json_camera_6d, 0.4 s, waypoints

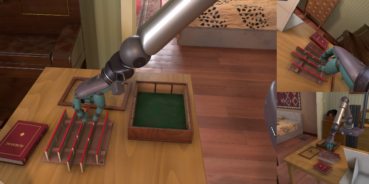R -134 68 743, -7 80 59, -99 -10 2, 13, tips 15 33 124, 24 61 126, 6 61 125, -10 40 67, -21 39 60. Camera 589, 1 -81 -59
{"arm": {"position": [-0.134, 0.068, 0.743], "rotation": [-0.077, 0.588, -0.805, -0.995, -0.100, 0.022], "gripper": 0.013, "thumb": [0.015, 0.033, 0.124], "index": [0.024, 0.061, 0.126], "middle": [0.006, 0.061, 0.125], "ring": [-0.010, 0.040, 0.067], "little": [-0.021, 0.039, 0.060]}}

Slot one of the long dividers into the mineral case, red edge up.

{"arm": {"position": [-0.135, 0.112, 0.772], "rotation": [-0.077, 0.580, -0.811, -0.995, -0.095, 0.027], "gripper": 0.013, "thumb": [0.015, 0.032, 0.125], "index": [0.024, 0.061, 0.126], "middle": [0.006, 0.061, 0.125], "ring": [-0.010, 0.040, 0.067], "little": [-0.021, 0.039, 0.059]}}
